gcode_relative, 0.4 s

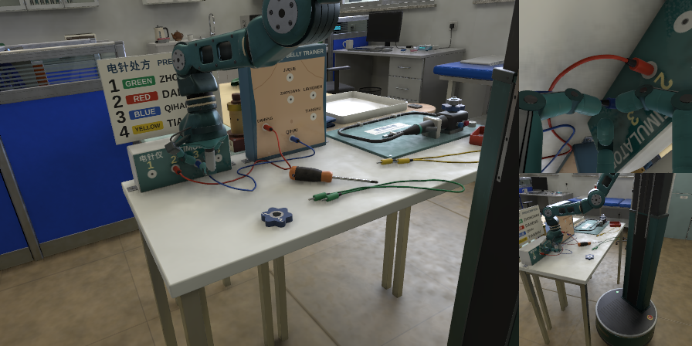R 453 -288 46, 25 -40 -88, 46 -75 47, 20, tips 0 -14 135, 18 10 136, -18 10 136. Base. Camera 231 481 348, 11 -92 -39, -99 -8 -7

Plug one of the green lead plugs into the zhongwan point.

G91 G1 X-46.3 Y35.8 Z19.9 A-3.8 B-2.4 C8.1 S27.5
M100 (thumb) 0.0 1.9 -1.0
M100 (index) -4.0 -2.6 1.1
M100 (middle) 3.1 -1.4 1.1
